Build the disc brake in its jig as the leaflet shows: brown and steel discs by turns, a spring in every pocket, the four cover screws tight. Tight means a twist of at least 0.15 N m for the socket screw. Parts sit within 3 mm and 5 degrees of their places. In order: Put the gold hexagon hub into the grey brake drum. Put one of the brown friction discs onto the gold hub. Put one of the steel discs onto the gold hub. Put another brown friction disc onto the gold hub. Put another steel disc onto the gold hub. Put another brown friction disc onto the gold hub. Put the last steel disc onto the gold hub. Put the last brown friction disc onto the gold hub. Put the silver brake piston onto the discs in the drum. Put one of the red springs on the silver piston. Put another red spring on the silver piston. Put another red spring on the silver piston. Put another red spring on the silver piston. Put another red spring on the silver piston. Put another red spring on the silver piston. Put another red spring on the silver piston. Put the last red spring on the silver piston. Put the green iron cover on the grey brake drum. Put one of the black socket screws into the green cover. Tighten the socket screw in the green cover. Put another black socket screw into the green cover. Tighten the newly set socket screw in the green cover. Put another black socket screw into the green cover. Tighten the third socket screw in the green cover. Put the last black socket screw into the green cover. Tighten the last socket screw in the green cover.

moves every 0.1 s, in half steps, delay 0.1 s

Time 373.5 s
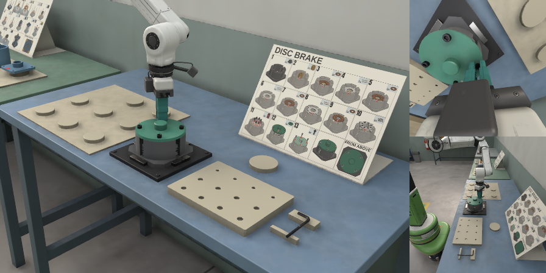C526 R476638567500600500475500597012e426528609

R498500500500500500524
hold
hold
hold
hold
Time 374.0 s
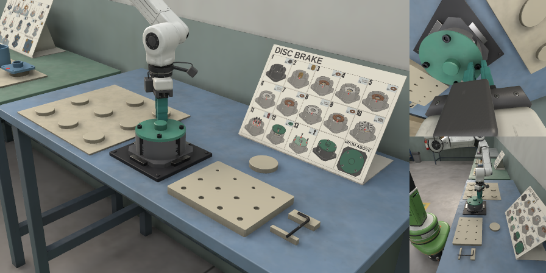C526 R476638567500600500476500597022e426528609

hold
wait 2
R500496500
R500478498e505478497
R499456496
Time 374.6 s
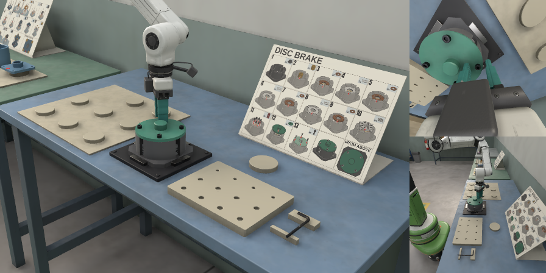C526 R475638567500600500476500597036e426528609

R495434481
R490418466
R486412453e500434488
R484420451e505436483
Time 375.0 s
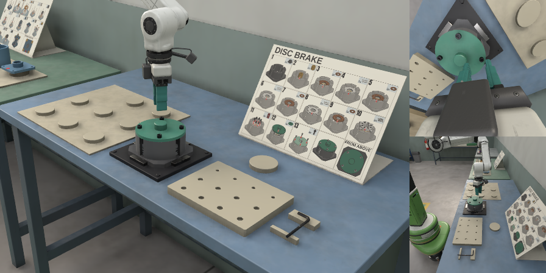C526 R475625563500600500476500597036e425518609

R487440459
R490460474
R494480487
R497492493
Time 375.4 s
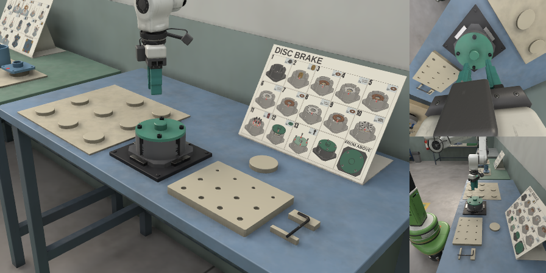C526 R472612555500600500475500597036e425507606

R500496498
hold
hold
hold
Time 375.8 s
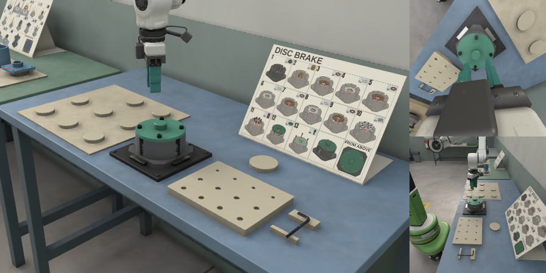C526 R472610554500600500476500597036e425507606

B500497500
B500490500
B500480500
B500470500
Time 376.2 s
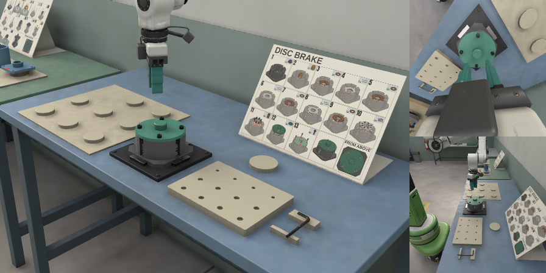C526 R474610552500600500476500597036e427507605

B500461500
B500454500
B500448500
R500498498 B500444500
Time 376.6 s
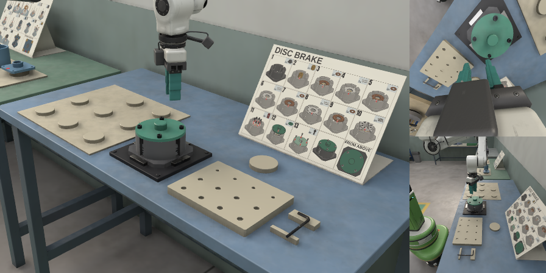C526 R487611539500600500476500597036e439507593

B500444500
B500445499
B500448499
R500500500 B500453500
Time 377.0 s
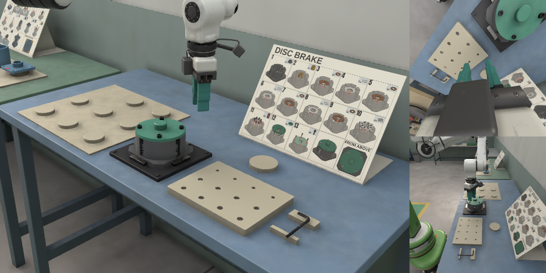C526 R505610522500600500476500597036e457507576

B500460500
B500469500
B500479500
B500490500
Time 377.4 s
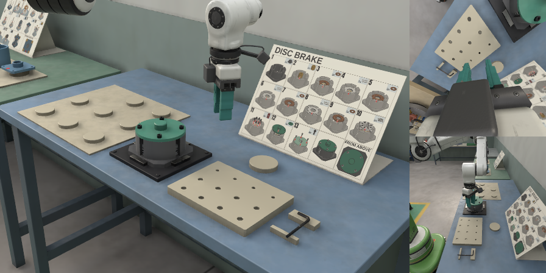C526 R516610511500600500476500597036e469507564

hold
hold
hold
hold
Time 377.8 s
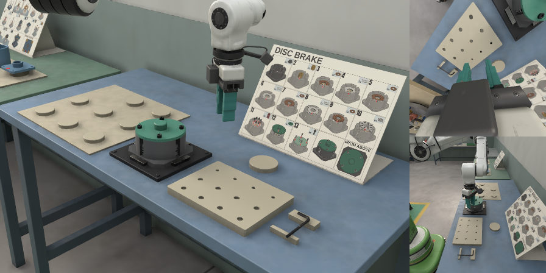C526 R517610510500600500476500597036e471507562

hold
R510506488496472499484 B500500500
R523512474490442496500
R533518465489422494500e523524498
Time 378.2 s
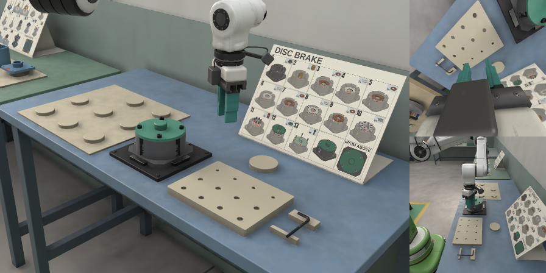C526 R519611508501600498463502593036e472508562

R535520463491412492500e534520490
R537522460491406492500e541522485
R538520458493406491500e541532487
R536520460496408489500e536558492
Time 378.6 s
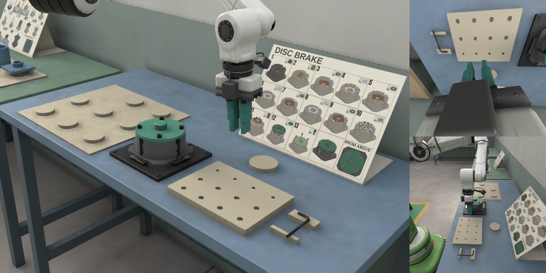C526 R527616500509599494415511551020e478513560

R535520461498410487500e541564487
R537520462498410487500e551554476
R537520460500410488500e561550466
R537520462502408488500e569552455
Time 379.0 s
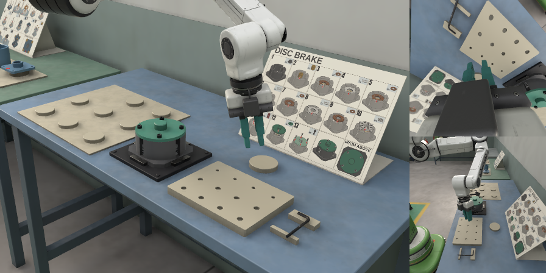C526 R534620492519598502403519488020e487524557

R537520460504406489500
R537520460508404491500
R536522460510404492500e577556422
R536524460510406492500e572548415
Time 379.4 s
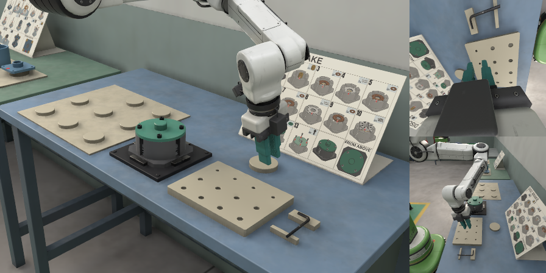C526 R542625484518596520434527430020e502537546

R537526460511406494500e564550412
R537530460511406496500e559544407
R536532460513406498500e548544409
R537536460512406500500e539552407
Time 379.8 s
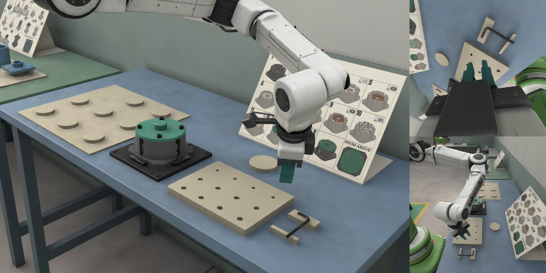C526 R550631475502593536494536407020e516547528

R536544460510408502500e528558409
R533556461510414504500e520558410
R533566465510422504500
R525564476509442506500
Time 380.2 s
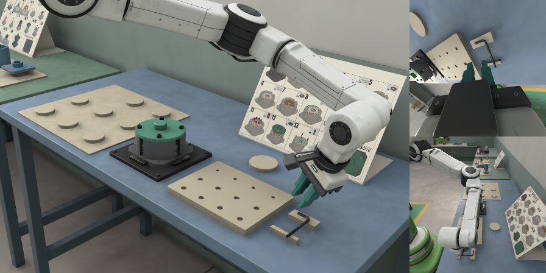C526 R558641467475590536550544425020e523558508

R512552490509470506500
R504534499506490503500
R502518500
R504506501
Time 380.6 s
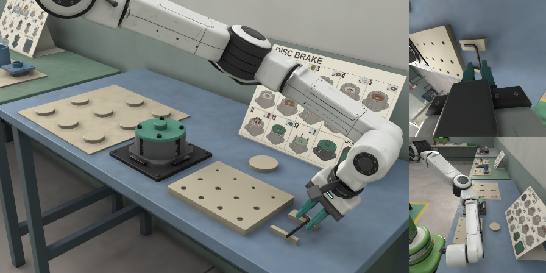C526 R560651464464587534563550440020e524567493

R502502500
hold
R500500500
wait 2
R498502500
R495508503
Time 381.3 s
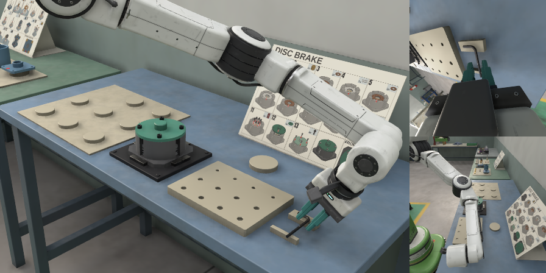C526 R560652464465587534562549440020e523567493

R493516505
R493518507
R493516507
R495512507
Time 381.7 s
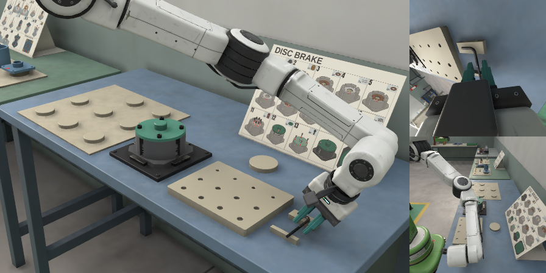C526 R559655465465587534562549440020e523569493

R495510503
R498506502
R498504502
hold
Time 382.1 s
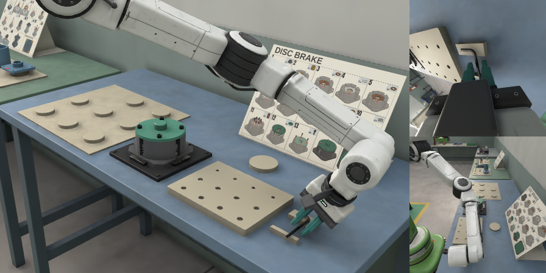C526 R558657466465587534562549440020e522570494

hold
hold
R500498500500498500480
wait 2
R498500500
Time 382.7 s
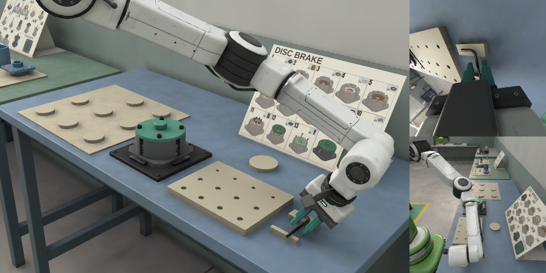C526 R558657466464587534563549440020e522570494

hold
hold
R500488500
R500468500
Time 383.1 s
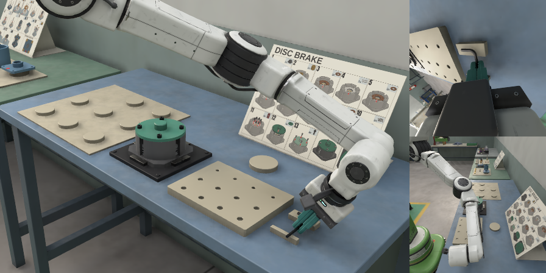C526 R558657466464587534563549440005e522570494

R498442502e509466528
R495418505
R489408514495502495500e505440566
R480412523484502485500e486434605
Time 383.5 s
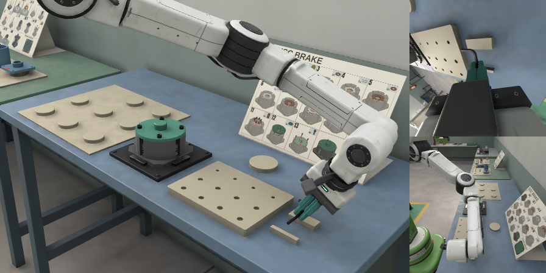C526 R558646467465587534563549440005e523564500

R468418533476500475500e460444635
R453426549468500472500e431460652
R443438561467502470500e397484661
R433452571465504467500
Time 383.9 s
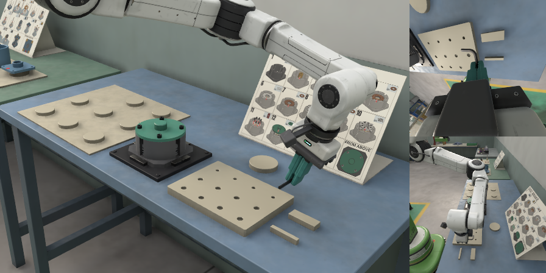C526 R551629474480596520569528433005e515553527

R428468575465504467500
R428482577467504470500
R428490575467504470500e307524596
R428496575469504470500e293526571
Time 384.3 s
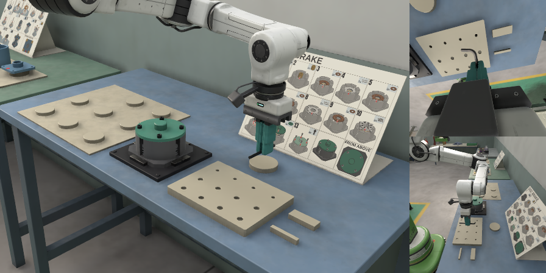C526 R537621489504600496569494428005e483555556

R430498575469502470500e284532541
R432500573468502472500e281536512
R430500573468504472500e286536483
R428502575466504472500
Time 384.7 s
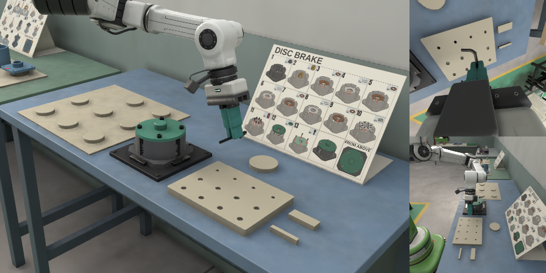C526 R522621505525593473563463431005e438561566

R427502579465504469500
R425500582465504469500
R425500582465504469500
R425502580465504469500
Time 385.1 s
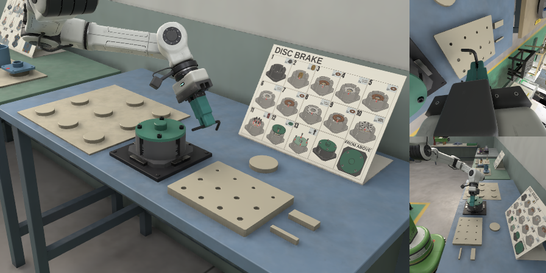C526 R506621521543575450549434443005e399571552

R425502578465504469500
R426506576474506477500
R430512575488506490500e490500490
R448522556e497488506
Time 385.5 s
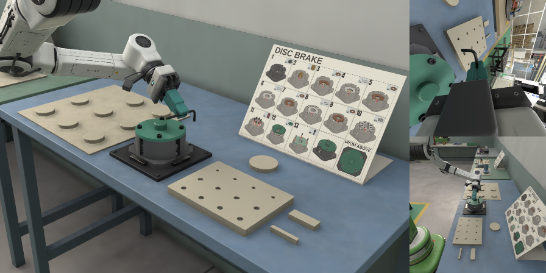C526 R490621538555551434532414461005e386582537

R473530528
R493528507
R498516500
R500506500
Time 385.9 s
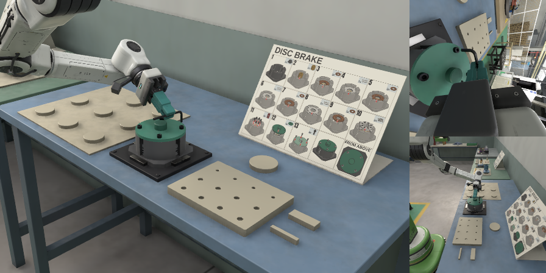C526 R483626546555549432531413461005e386582537

R500502500
hold
hold
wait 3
R500504500
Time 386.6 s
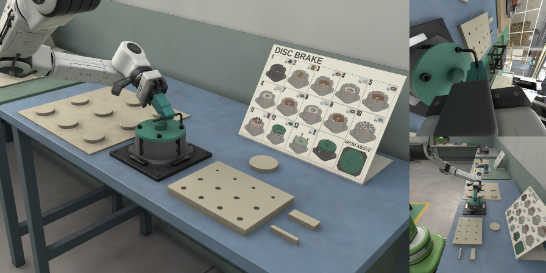C526 R483627546554550432531413461005e387582537

R502508500
R502508500
R500506500
R498504500
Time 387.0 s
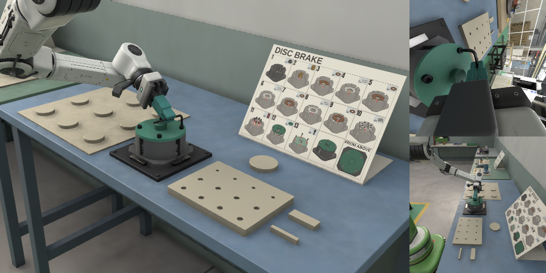C526 R483629546554550432531413461005e387582537

R500504500
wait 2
R500500500
hold
R500500500500502500500
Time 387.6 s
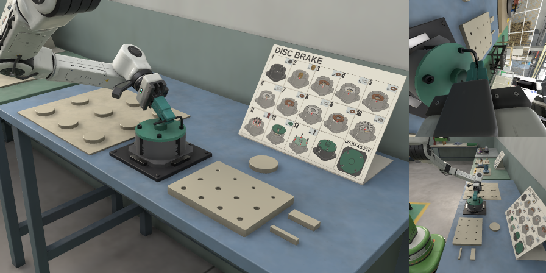C526 R483630546554550432531413461005e387583537

R498500502500506500500
R498500502500512500500
R497500504500518500500
R495500505500522500500
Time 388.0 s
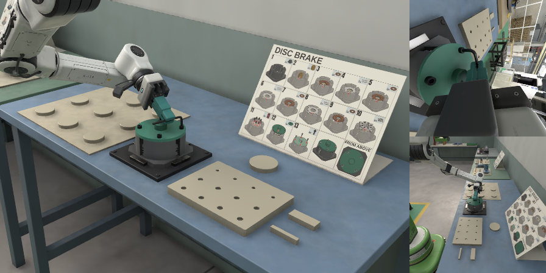C526 R483630547550550429529413459005e389582538

R495500507500524500500
R495500507500524500500
R494500509500522500500e533482534
R497500508500520500500
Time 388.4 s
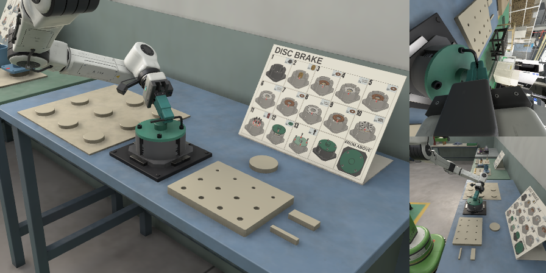C526 R482630548537549421522413456005e395580545

R497500506502514498500
R499500504502506498500
hold
hold
R500500500502494498500
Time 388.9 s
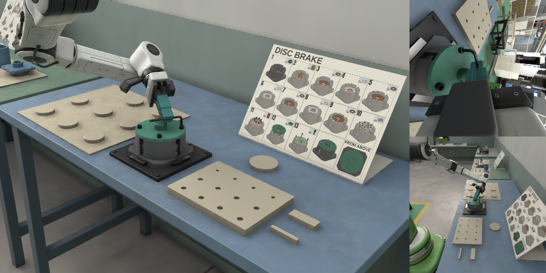C526 R482630548532549419519413455005e399578548

R503500496502486498500
R503500494502482498500
R503498496500484500500
R502494498
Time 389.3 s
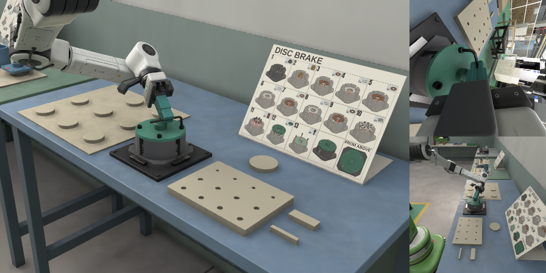C526 R482630548538550422522413455005e396580545

R500492500
R500490500
R500486500
R496476499
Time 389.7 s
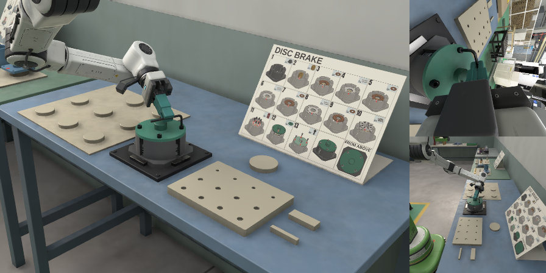C526 R482629548541549423524413456005e394580544

R488470498500498500500e480484499
R462472497500492500500e457482480
R434478495500488500500e434486458
R416488495500486500500e427490443
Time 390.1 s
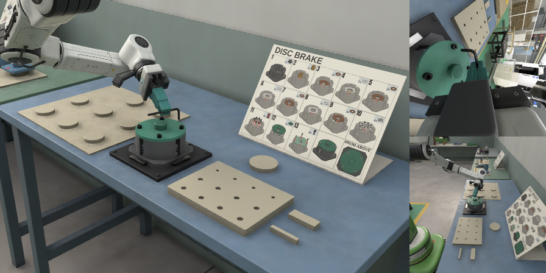C526 R479623547543550425525413457005e389577542

R412498495498486500500e430492437
R414508493498486500500e440494437
R424516495500488500500e453496443
R454520496500492500500e476502465
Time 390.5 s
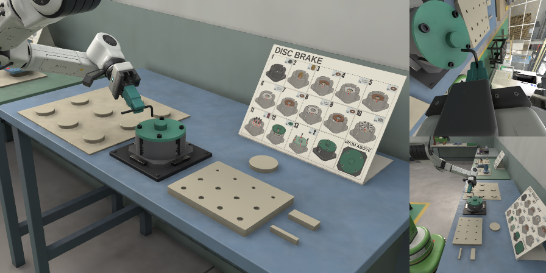C526 R460623546551549430529413460005e374575529

R482522499
R496518499
hold
R500502500
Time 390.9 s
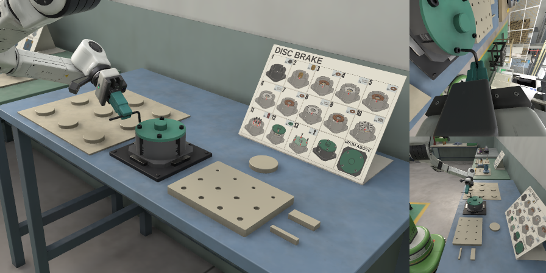C526 R454627546554549431530413461005e371576525

R500502500
hold
hold
hold
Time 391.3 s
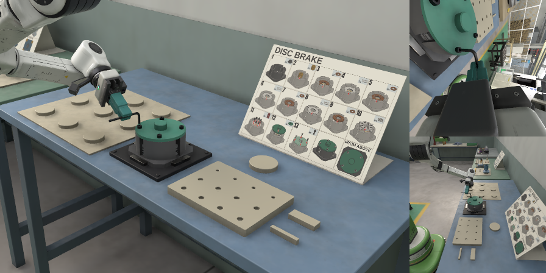C526 R454627546553549431531413461005e372576525

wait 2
R502504500500502502500
R502506500498504502500
R500506500
R500506500
R500506500
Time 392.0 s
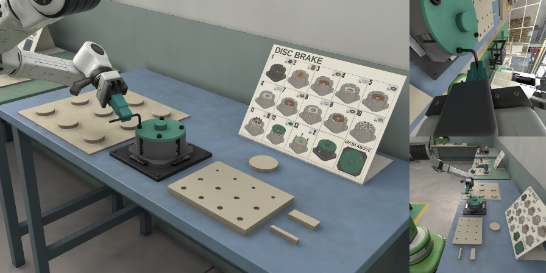C526 R454629546552549430530413462005e373577526

R500506500
hold
hold
hold
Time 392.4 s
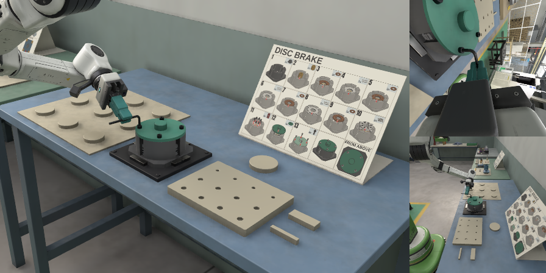C526 R454630546552549430530413462005e373577526

R500498502500506500500
R497498504500512500500
R497500506500518500500
R497500506500520500500
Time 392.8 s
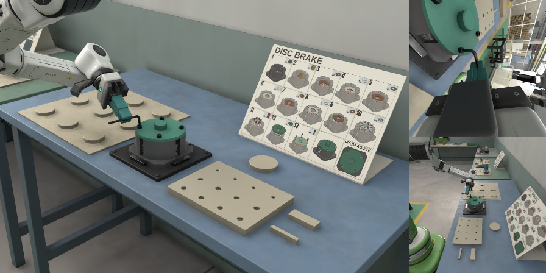C526 R454630546549549428529413460005e374577528

R497500508500522500500
R495500507502524498500
R496500510502524498500
R496500510502520498500e523486532
